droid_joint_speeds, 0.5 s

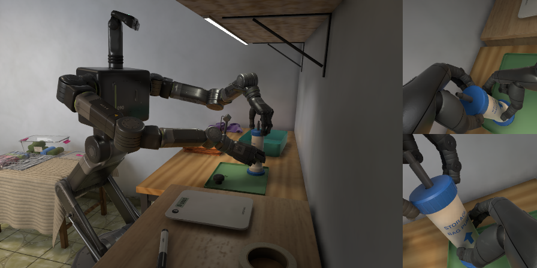R joints 70 1 -82 61 -153 28 -68, 624 200 76, 9 82 -56, 99 -11 0, 41, tips 15 17 124, 24 73 125, 6 72 125, -10 43 56, -22 42 51. L joints 76 38 -52 82 65 -76 10, 624 209 184, 0 -1 -100, -91 42 0, 48, tips 15 -15 124, 24 -78 125, 6 -78 125, -10 -42 56, -22 -41 51. Torso joints 248. Base. Camera 1055 -819 437, -55 80 -24, 82 57 1

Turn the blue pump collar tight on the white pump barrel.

[0.01, 0.01, -0.01, 0.00, 0.03, -0.01, -0.02, 0.73, 0.000, 0.000, 0.000, 0.000, 0.000, 0.000, 0.000, 0.000, 0.000, 0.000, 0.000, 0.000, 0.000, 0.000, 0.000, 0.07, -0.07, 0.03, -0.35, 0.50, -0.06, -0.96, 0.66, 0.001, -0.010, -0.004, -0.001, 0.004, 0.000, 0.001, 0.004, -0.002, 0.000, 0.000, 0.000, 0.000, 0.000, 0.000, -0.001, 0.000, 0.000, 0.000]
